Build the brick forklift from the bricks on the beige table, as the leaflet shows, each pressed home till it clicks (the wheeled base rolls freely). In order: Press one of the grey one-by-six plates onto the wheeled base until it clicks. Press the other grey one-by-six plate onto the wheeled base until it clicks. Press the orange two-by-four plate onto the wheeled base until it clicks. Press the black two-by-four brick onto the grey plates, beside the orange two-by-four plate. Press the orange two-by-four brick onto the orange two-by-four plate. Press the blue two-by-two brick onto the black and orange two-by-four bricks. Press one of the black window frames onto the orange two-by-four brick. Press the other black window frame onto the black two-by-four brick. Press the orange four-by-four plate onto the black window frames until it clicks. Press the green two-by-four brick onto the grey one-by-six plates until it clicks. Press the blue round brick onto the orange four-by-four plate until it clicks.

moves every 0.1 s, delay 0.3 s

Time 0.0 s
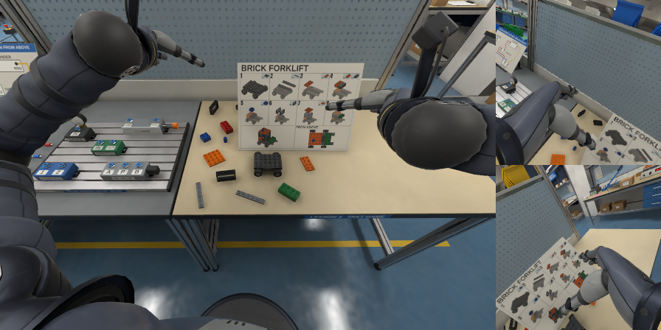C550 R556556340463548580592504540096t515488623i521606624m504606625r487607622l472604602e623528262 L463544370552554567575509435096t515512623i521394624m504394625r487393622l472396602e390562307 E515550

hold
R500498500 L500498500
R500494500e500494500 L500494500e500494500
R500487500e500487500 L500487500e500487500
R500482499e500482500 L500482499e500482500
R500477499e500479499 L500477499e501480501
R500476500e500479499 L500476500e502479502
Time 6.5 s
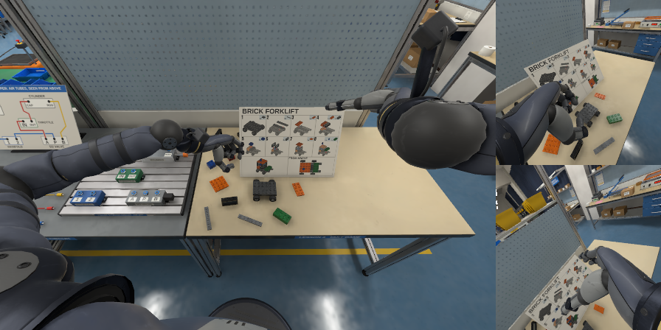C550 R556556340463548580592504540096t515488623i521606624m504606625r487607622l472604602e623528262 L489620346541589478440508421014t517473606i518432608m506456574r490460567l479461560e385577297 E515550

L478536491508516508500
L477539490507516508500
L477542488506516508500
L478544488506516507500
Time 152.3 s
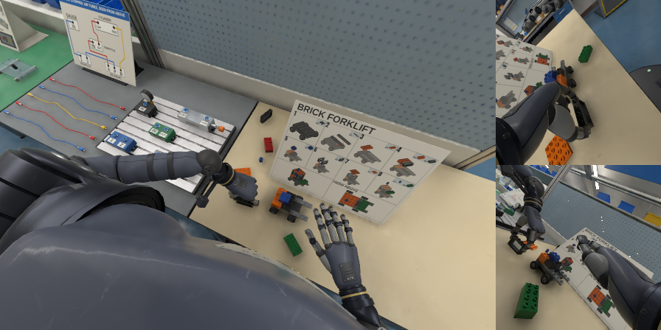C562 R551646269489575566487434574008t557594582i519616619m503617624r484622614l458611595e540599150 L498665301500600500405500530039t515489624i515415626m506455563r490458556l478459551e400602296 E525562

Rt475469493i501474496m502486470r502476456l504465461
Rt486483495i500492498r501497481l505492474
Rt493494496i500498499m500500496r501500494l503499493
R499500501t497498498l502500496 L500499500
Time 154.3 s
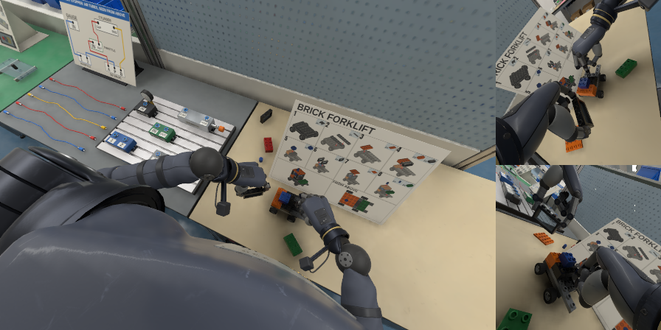C562 R542657295484588544470453583000t521544580i518547624m506544575r490540566l478539559e555621176 L507642302500600499405500469039t515489624i515415626m506455563r490458556l478458551e405610287 E525562

L515494501500483500500
L515497501500483500500
L516498502500482500500
L516499501500482500500
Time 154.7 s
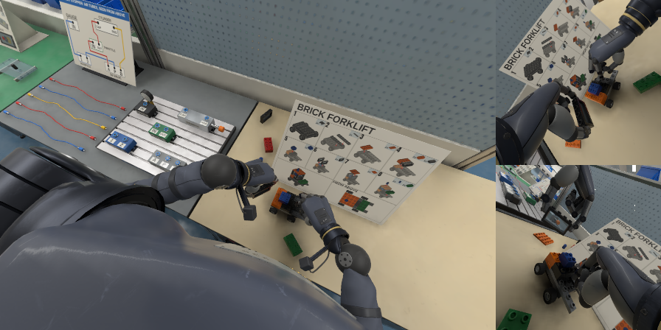C562 R542656295484588544470453583000t521544580i518547624m506544575r490540566l478539559e555621176 L513639303500600499417500445039t515489624i515415626m506455563r490458556l478458551e417620281 E525562

L515500501500483501500
L514502501500483501500
L513503501501483500500
L511505500501483500500
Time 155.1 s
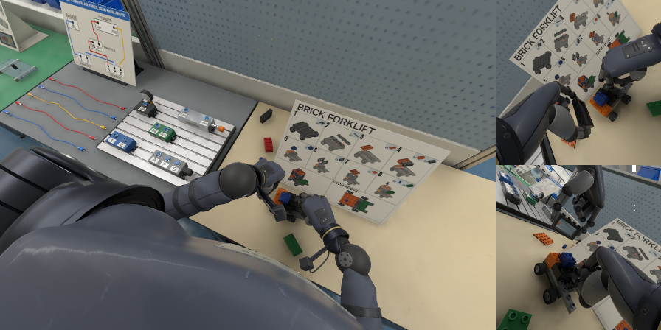C562 R542656295484588544470453583000t521544580i518547624m506544575r490540566l478539559e555621176 L519639303500600499432499426039t515489624i515415626m506455563r490458556l478458551e431627274 E525562

L509507500500485500500
L507509500500491500500
L505509501500496500500
L502506501
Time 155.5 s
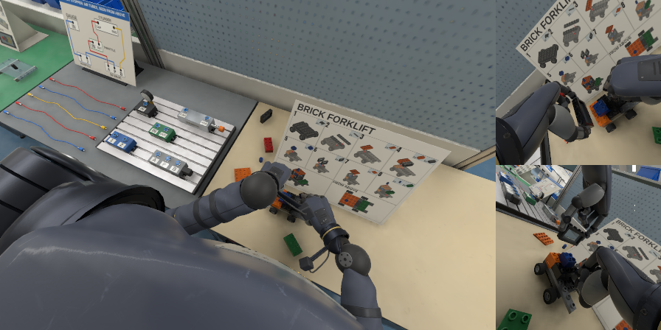C562 R542656295484588544470453583000t521544580i518547624m506544575r490540566l478539559e555621176 L524642303500600499454499411039t515489624i515415626m506455563r490458556l478458551e442630268 E525562

hold
hold
hold
hold
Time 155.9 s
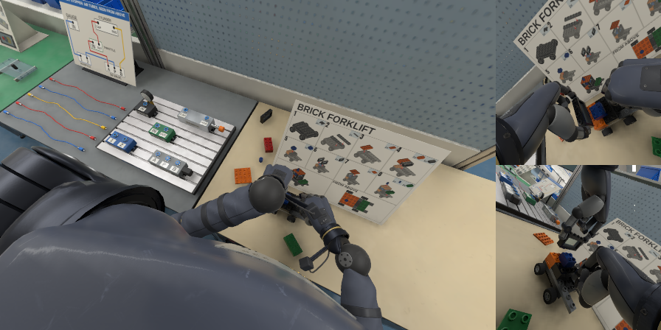C562 R542656295484588544470453583000t521544580i518547624m506544575r490540566l478539559e555621176 L525644304500600499456499410039t515489624i515415626m506455563r490458556l478458551e443630266 E525562

R501506501 L500506499501500500500
R501511502 L500512498
R501511501 L500512499
R501508500 L500510500
L501507500
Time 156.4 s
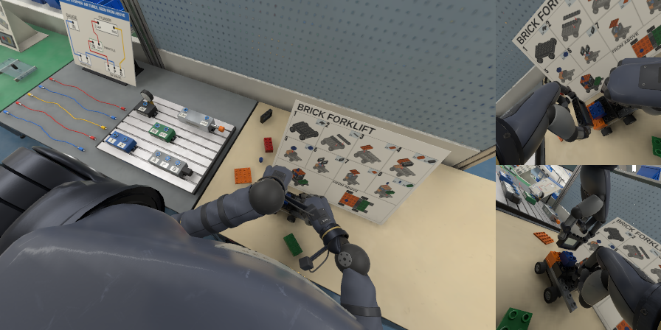C562 R542659295484588544470453583000t521544580i518547624m506544575r490540566l478539559e556622176 L525647303500600500456500410039t515489624i515415626m506455563r490458556l478458551e441630265 E525562

L501504499
L501502499
L500502500
hold
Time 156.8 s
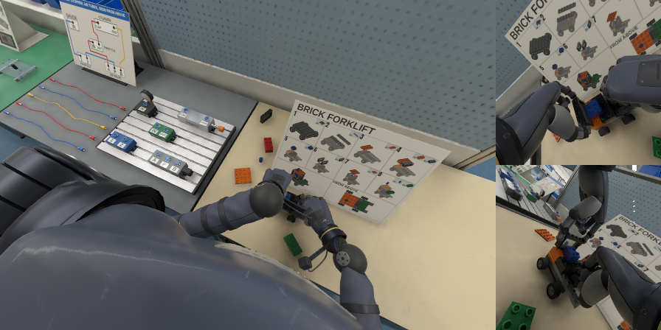C562 R543661295484588544470453583000t521544580i518547624m506544575r490540566l478539559e557622176 L525650303500600500456500410039t515489624i515415626m506455563r490458556l478458551e440630265 E525562

hold
hold
hold
hold
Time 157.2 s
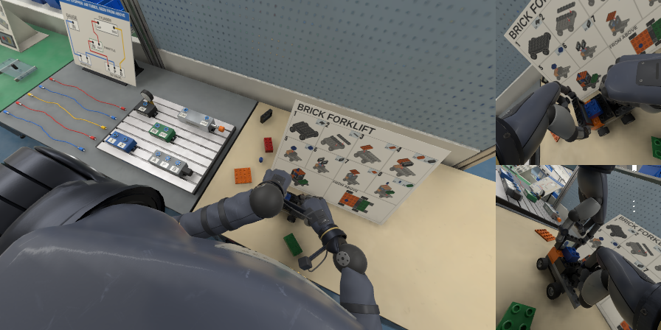C562 R543661295484588544470453583000t521544580i518547624m506544575r490540566l478539559e557622176 L526650303500600500456500410039t515489624i515415626m506455563r490458556l478458551e440630265 E525562

R500503500 Lt502479498i501520498m500500501r500500501
R500506500 L500501500t503469494i502531494
R500506500 L500503500t503467493i503533494
R500508500 L500506500r500499499
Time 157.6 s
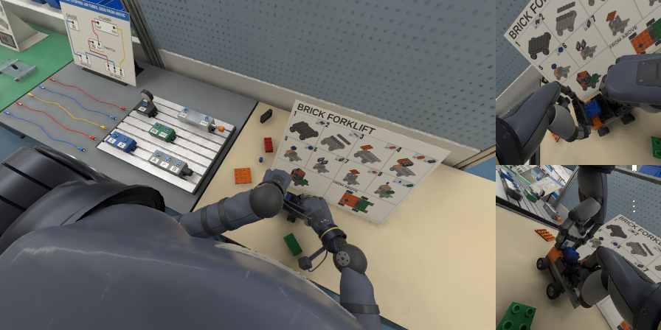C562 R543661295484588544470453583000t521544580i518548624m506544575r490540566l478539559e558622176 L525650303500600500456500410038t515488624i515415625m506455563r490458556l478458551e440630265 E525562

Ri499500500 L500508500i504533494m500500499e497500505
L500509500500500501500e496499508
L500511501e496499505
Ri500499500 L500511501
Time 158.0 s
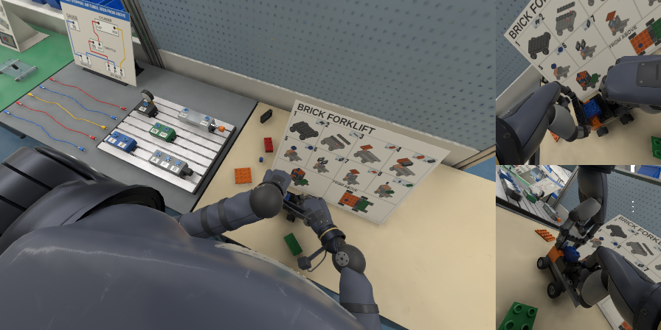C562 R542662296484588545471452583000t521544580i517549625m506544575r490540566l478539559e559622177 L526651304500600501456501410037t515487624i515415625m506455563r490457556l478458551e440629266 E525562

hold
Ri500498499 L500510501
hold
Ri500497499
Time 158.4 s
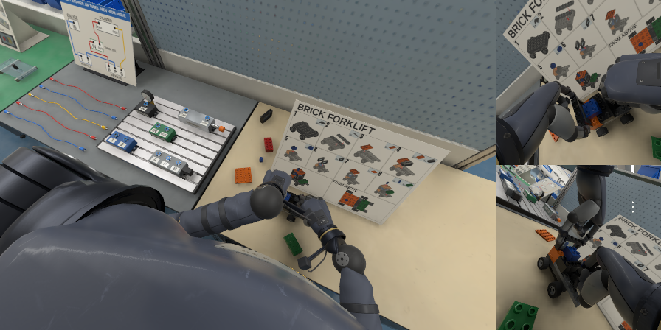C562 R543662296484588545471452583000t521544580i517549625m506544575r490540566l478539559e559622177 L526651304500600501456501410037t515488624i515416625m506455563r490457556l478458551e440629268 E525562

hold
hold
Ri500498499 L499510501498500498500
L498510501497500496500
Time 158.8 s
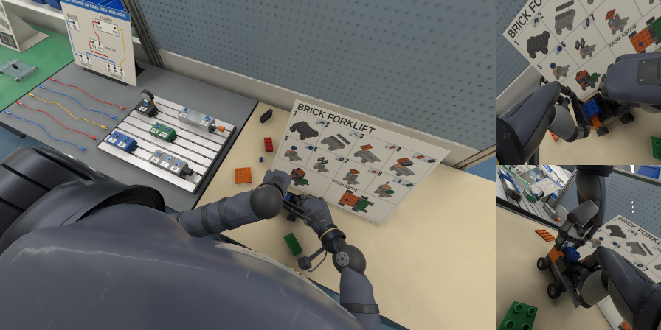C562 R543662296484588545471452583000t521544580i517548625m506544575r490540566l478539559e559622177 L526651304500600501456501410037t515488624i515416625m506455563r490457556l478458551e440629268 E525562

hold
Ri500499500
Ri499500500 L500510501
Ri500499500 L500510501499500501500
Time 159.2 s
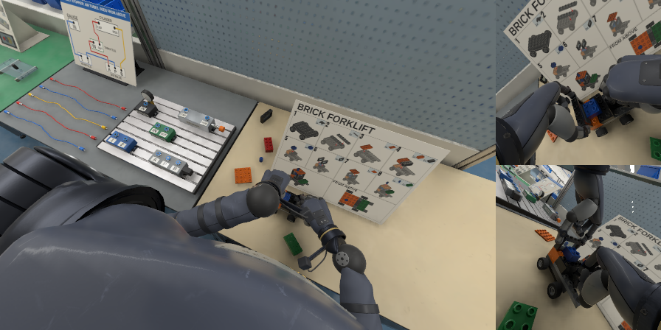C562 R543662296484588545471452583000t521544580i517549625m506544575r490540566l478539559e559622177 L526651304505600499456501410037t515488624i515416625m506455563r490457556l478458551e437629267 E525562

Ri500498499
hold
Ri500497499
Ri500499500
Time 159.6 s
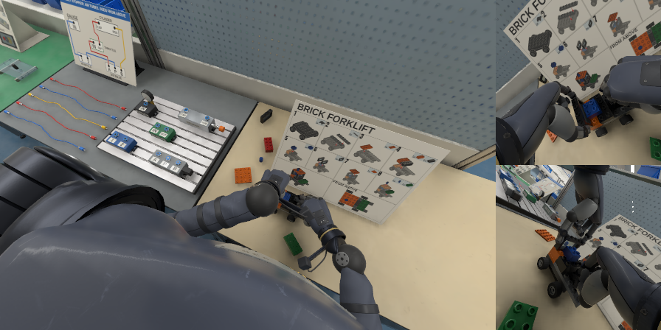C562 R543662296484588545471452583000t521544580i517549625m506544575r490540566l478539559e559622177 L526651304505600499456501410037t515488624i515416625m506455563r490457556l478458551e437629268 E525562

Ri500498499
Ri500497499 L500509501t502478497i502522498
L500506501t500495500i500505500
Ri501496499 L500503501t500501500i500499500
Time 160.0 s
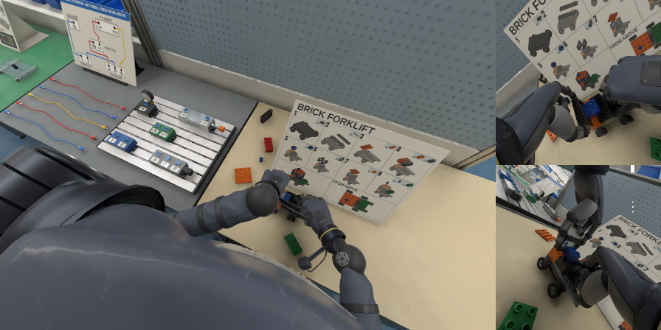C562 R543662296484588545471452583000t521544580i517549625m506544575r490540566l478539559e559622177 L526651304505600499456501410037t515488624i515416625m506455563r490457556l478458551e437629267 E525562

L500501501t500502500i500498500
R501506500 L500499501t500503500i500497500
R501503500i500497499 Lt500506500i500496500m500500501r500501501l500500501
R501500500 Lt500509500i500493500m500501505r500502503l501502503
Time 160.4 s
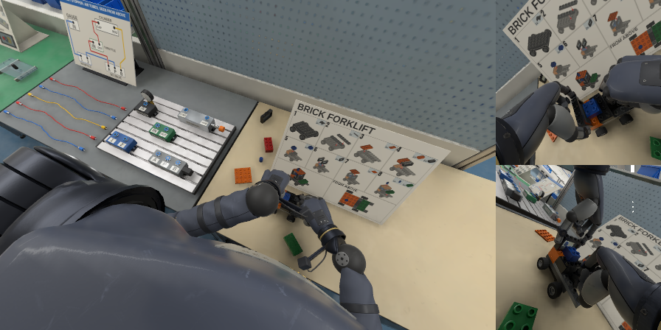C562 R542661296484588545471452583000t521544580i518548625m506544575r490540566l478539559e559622177 L525651303504600498456500410041t515490624i515413625m506455563r490457556l478458551e437629267 E525562

R500499500 Lt500506500i500497500m500500506r500502506l500501503
L500500500m500500506r500500505l501502505
Ri500501500 Lm500500506r500500503l500500503
Ri500502501 Lm500501505r500500502l500500503
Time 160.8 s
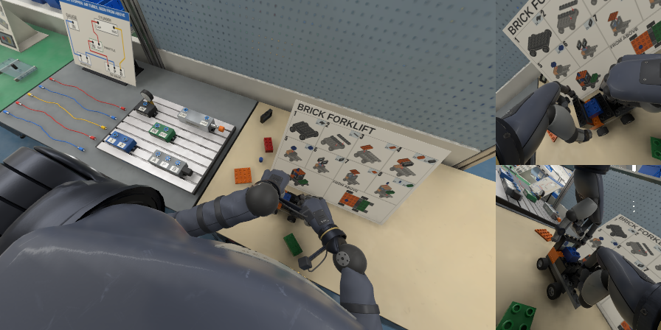C562 R542661295484588544470453583000t521544580i518546624m506544575r490540566l478539559e558622176 L525651303504600498456500410052t515498624i515407625m506456568r490459561l478460554e437629266 E525562

Ri500502501 Lr500500502l500500502
Lr500500502
R500494500 L500494500r500500502l501500501
R500484500 L499484500t500502500i500498500l501500501
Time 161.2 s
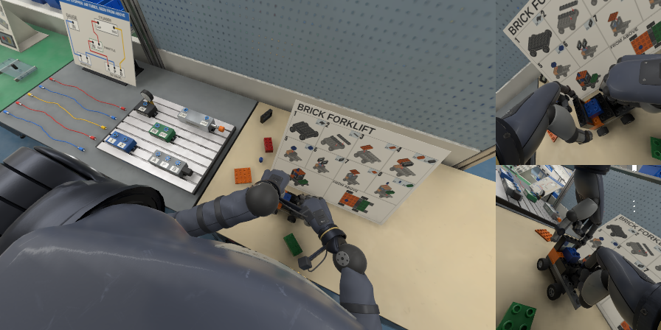C562 R542661295484588544470453583000t521544580i518546624m506544575r490540566l478539559e558622176 L525651303504600498456500410051t515498624i515408625m506456574r490459563l478460558e437629267 E525562

R501474500501501500500 L492478506500502500500r500501501
R503467500502502501500 L481479515499504500500r500501501l500501501
R513471500505505502500 L470483525499506499500e471491522
R527481501509508503500 L463488532498508499500e458485527
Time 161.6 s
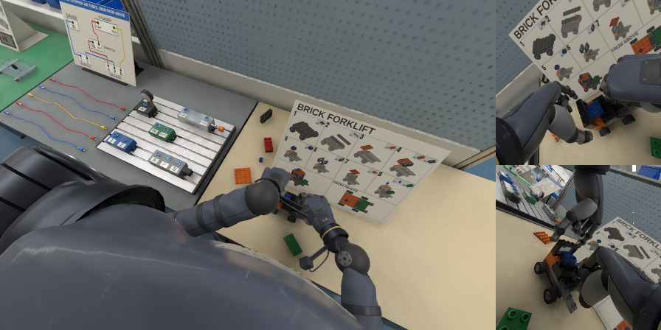C562 R542654295485588545471453583000t521544580i518547624m506544575r490540566l478539559e555621176 L524645304504600498455500411053t515500624i515406625m506457574r490459565l479460559e438629268 E525562

R535493501511508503500 L462490536498510499500
R537502501510508502500 L464491539498510499500
R533505501507507502500 L467492542499509500500
R525504501505504501500 L470492544499509500500
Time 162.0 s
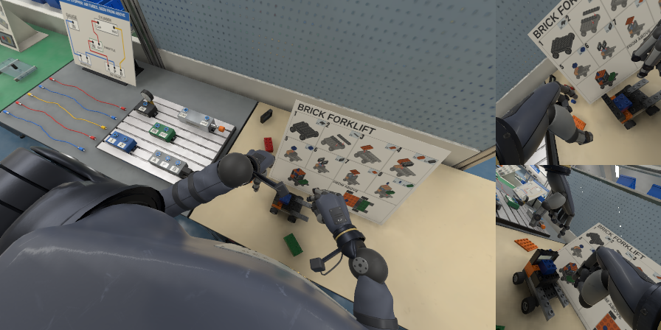C562 R555645296487581558482441579000t521544580i518547624m506544575r490540566l478539559e562619171 L507639319505600495443498418054t515500624i515406625m506457574r490460566l478461560e422623279 E525562

R514502500 L474493547499508500500
R505502500 L478494550499506500500
L486497552500504500500
L494500553501503500500
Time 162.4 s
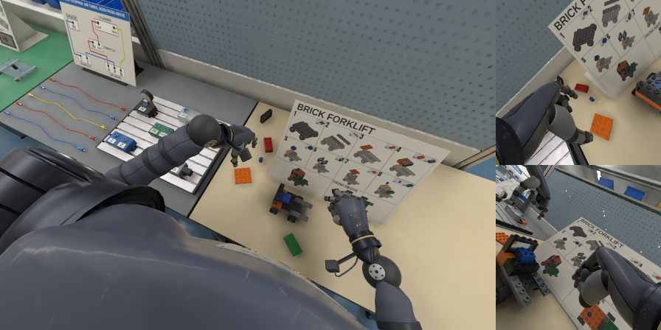C562 R564647296489577563487436576000t521544580i518547624m506544575r490540566l478539559e576614170 L496636337504600493434497425054t515500624i515406625m506457574r490460566l478461560e408611290 E525562

R500500500 L503503553501502501500
L511506552502502501500
L517510549502501501500
L522513546503500501500
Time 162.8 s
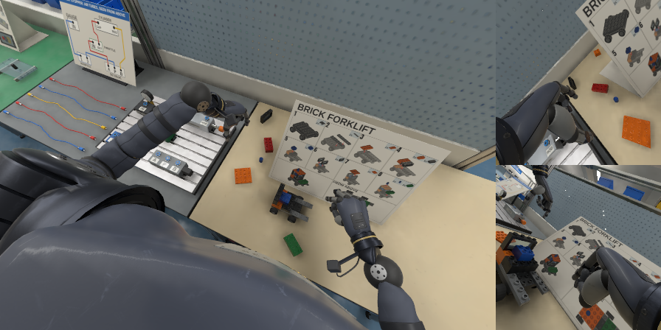C562 R564647296489577563487436576000t521544580i518547624m506544575r490540566l478539559e577614170 L493635360503600493430497428054t515500624i515406625m506457574r490460566l478461560e411607302 E525562

L527515543503500501500
L531518541503500501500
L534521537503499501500
L534523532503499501500
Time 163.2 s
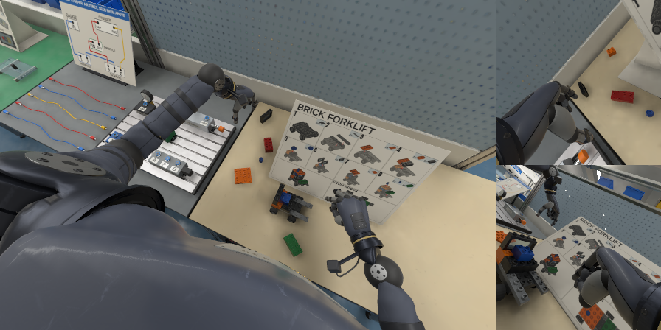C562 R564647296489577563487436576000t521544580i518547624m506544575r490540566l478539559e576614170 L503641383501600495429498429054t515500624i515406625m506457574r490460566l478461560e426607313 E525562

L530522526503500501500
L525521520503500500500
L518518513
L512515508
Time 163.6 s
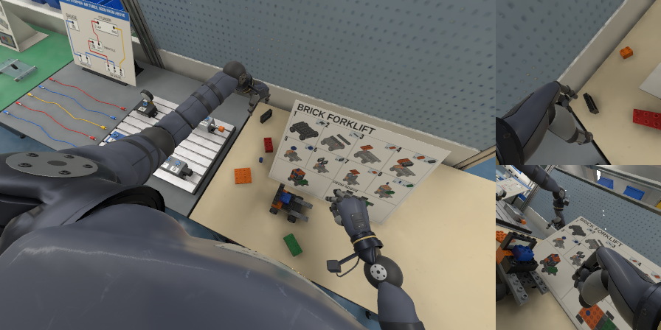C562 R564647296489577563487436576000t521544580i518547624m506544575r490540566l478539559e576614170 L516651397500600498430499429054t515500624i515406625m506456574r490460566l478461560e445605321 E525562

L507509504
L503504500
hold
L501501499
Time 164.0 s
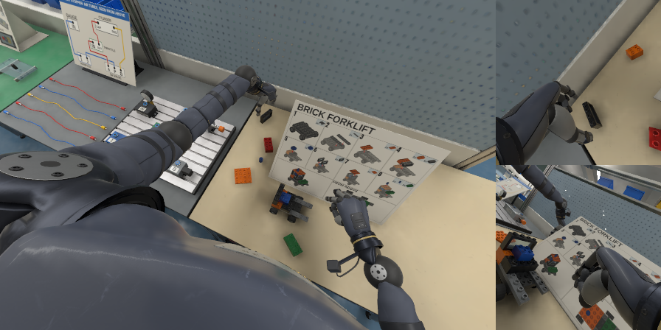C562 R564647296489577563487436576000t521544580i518547624m506544575r490540566l478539559e576614170 L521656401500600499430500429054t515500624i515406625m506456574r490460566l478461560e454603322 E525562

hold
L500500499
hold
L499500500
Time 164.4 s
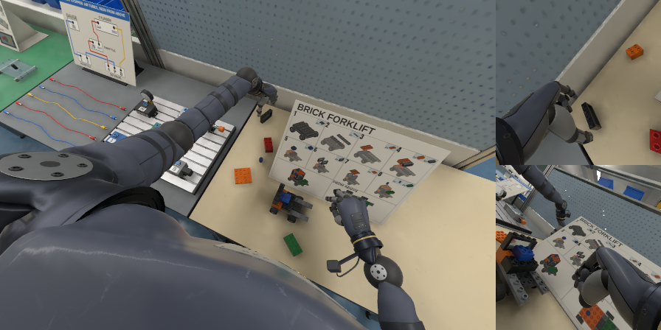C562 R564647296489577563487436576000t521544580i518547624m506544575r490540566l478539559e576614170 L521656401500600500430500429054t515500624i515406625m506456574r490460566l478461560e454603322 E525562

hold
L500505500
L501511500500500501500
L502516499
L502517499t500498500i500501500
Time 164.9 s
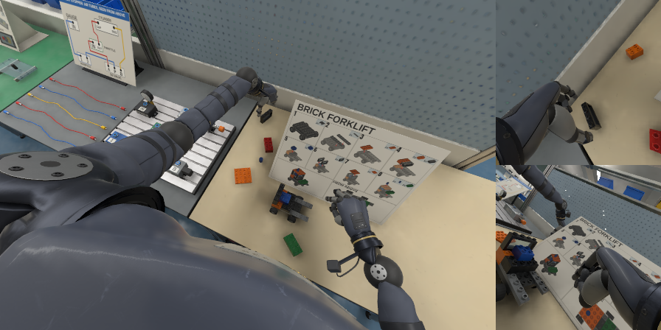C562 R564647296489577563487436576000t521544580i518547624m506544575r490540566l478539559e577614170 L521658400500600500430500429054t515500624i515406625m506456574r490460566l478461560e454603322 E525562

L500515499t500495500i500505500
L499511500t500495500
L500506500t500495500i500505500
Lt500495500i500505500
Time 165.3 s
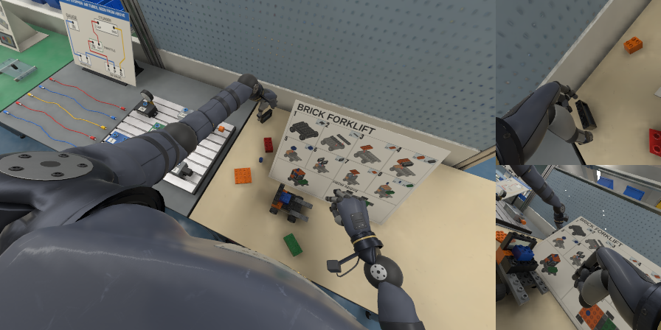C562 R564647296489577563487436576000t521544580i518547624m506544575r490540566l478539559e576614170 L521664400499600500430499429051t515498624i515408625m506456574r490460566l478461560e456604321 E525562

L500500500t500495500i500505500
Lt500495500i500505500
Lt500501500i501500500
Lt501497500i501504500
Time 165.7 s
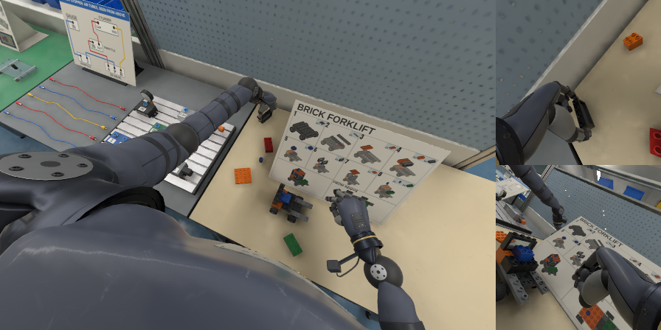C562 R564647296489577563487436576000t521544580i518547624m506544575r490540566l478539559e576614170 L521665400499600500430499429041t515492624i515415625m506456574r490460566l478461560e457604321 E525562

Lt501492500i501509500m500500498r500500497l501499498
Lt501488500i501512500m500500497
Lm500500497r500500497l501500497
Lt500487499i500511499m500500497r500500497l501500498
Lm500500497r500500497l500500498
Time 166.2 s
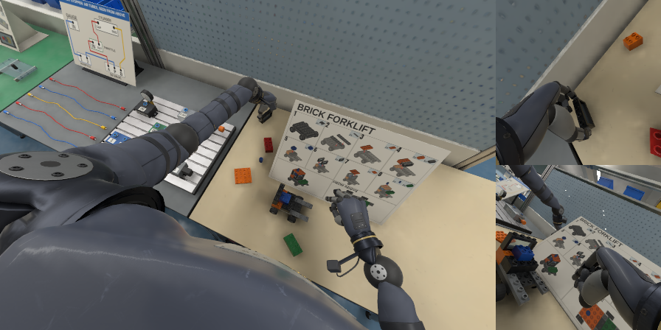C562 R564647296489577563487436576000t521544580i518547624m506544575r490540566l478539559e576614170 L521665400499600500430499429040t515491624i515417625m506456573r490460564l479461558e457604321 E525562

L500494500i500512499m500500497r500500497l500500498
L500484499m500500497r500500497l500500498
L491480493501501500500
L479481482502502501500t501488499m500500497r500499498l500499498
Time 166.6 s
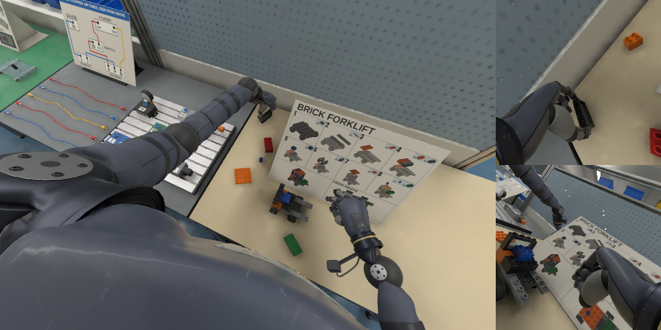C562 R564647296489577563487436576000t521544580i518547624m506544575r490540566l478539559e576614170 L521665400499600500430499429039t515490624i515416625m506456568r490460561l479460555e457604321 E525562

L471482471502503501500
L468481465503504502500
L470481461503504502500m500499498r500499498l500499498
R501500499500501500500 L474482457502504502500
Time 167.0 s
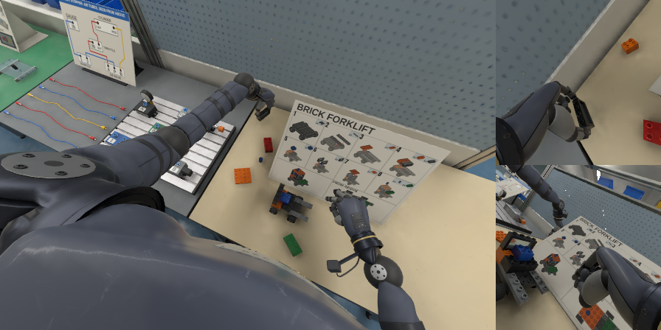C562 R564647296489577563487436576000t521544580i518547624m506544575r490540566l478539559e576614170 L514656393499600503428501431039t515490624i515416625m506456565r490459558l478460553e443608317 E525562

L478483455
R500500500 L482483454500502501500r499498499
L487483452499501501500
L491484450499499501500
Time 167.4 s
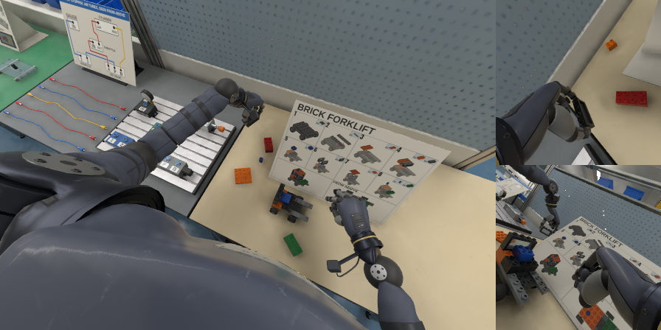C562 R564647296489577563487436576000t521544580i518547624m506544575r490540566l478539559e576614170 L503649377496600507425502434039t515490624i515416625m506455563r490459556l478459551e423610307 E525562

R500500500 L496485450498497501500
L501485449497497501500
L507486450497496500500
L512488450497494499500
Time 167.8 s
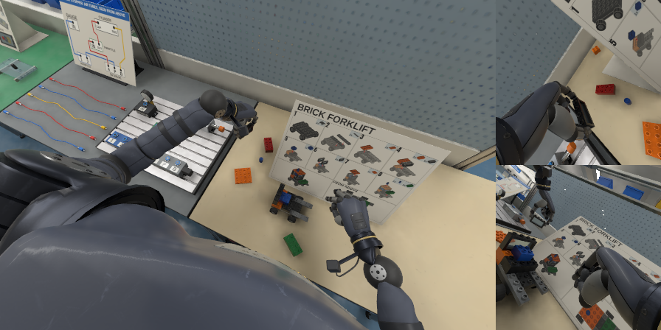C562 R564647296489577563487436576000t521544580i518547624m506544575r490540566l478539559e576615170 L498641353495600506425501433039t515490624i515416625m506455563r490457556l478459551e413610298 E525562

L518490451497493499500
L522492453496492499500
R500500500 L526494455496491499500
L530497457497491499500
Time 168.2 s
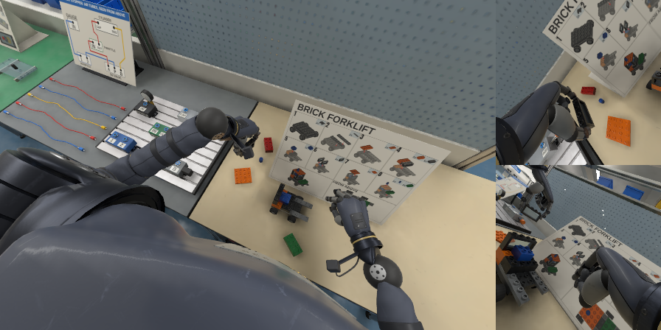C562 R564647296489577563487436576000t521544580i518547624m506544575r490540566l478539559e575615170 L502635331496600502431499428039t515490624i514416625m506455563r490457556l478459551e416616291 E525562

L534500460498491499500
L537503463499490499500
L538507467500490499500
L538511472500491499500
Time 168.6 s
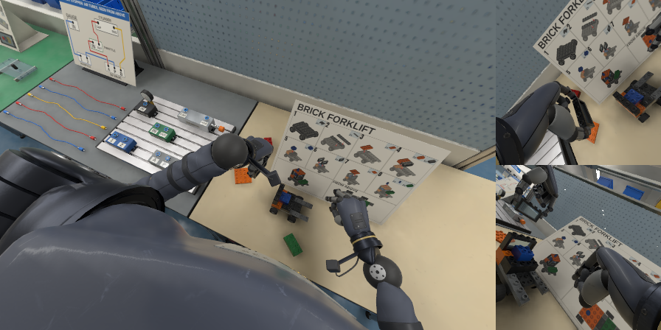C562 R564647296489577563487436576000t521544580i518547624m506544575r490540566l478539559e575615170 L513633314498600498440497420039t515490624i514416625m506455563r490457556l478459551e433625283 E525562

L534514479501493500500
R500500500 L528516486502495500500e523502490
L520516492501497500500e513501495
L512514496500498500500
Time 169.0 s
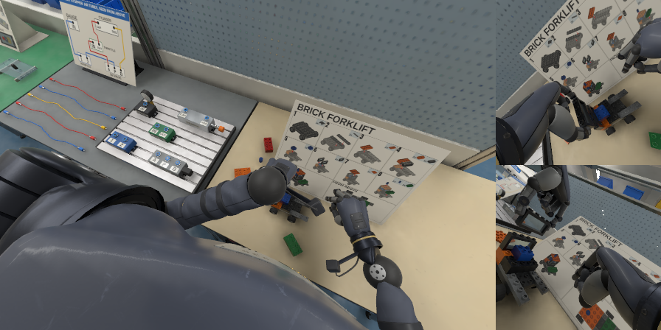C562 R564647296489577563487436576000t521544580i518547624m506544575r490540566l478539559e575615170 L530637301500600498453498412039t515490624i514416625m506455563r490457556l478459551e450629274 E525562

L506509498
hold
hold
hold
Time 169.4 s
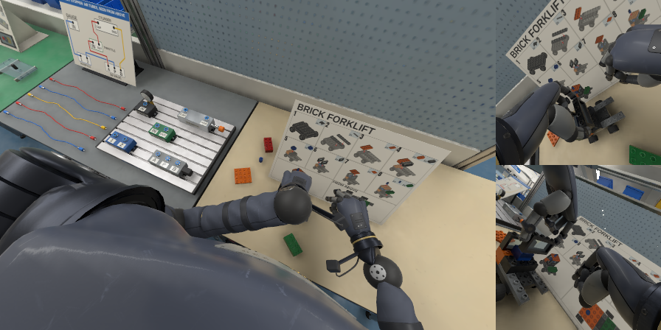C562 R564647296489577563487436576000t521544580i518547624m506544575r490540566l478539559e575615170 L538643297499600499457499410039t515490624i514416625m506455563r490457556l478459551e454630272 E525562

hold
hold
L497506501501501499500
L495511501
L496512501t500488499i502512499
